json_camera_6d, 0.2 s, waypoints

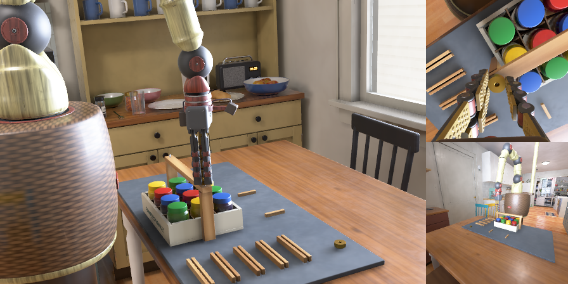R -23 80 1296, 7 96 27, 11 -27 96, 24. Camera 608, -7 -96 -26
{"arm": {"position": [-0.023, 0.080, 1.296], "rotation": [-0.992, 0.034, 0.124, 0.110, -0.273, 0.956], "gripper": 0.024}}

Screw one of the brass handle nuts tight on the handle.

{"arm": {"position": [-0.022, 0.080, 1.296], "rotation": [-0.870, -0.075, 0.487, 0.489, -0.264, 0.831], "gripper": 0.012}}
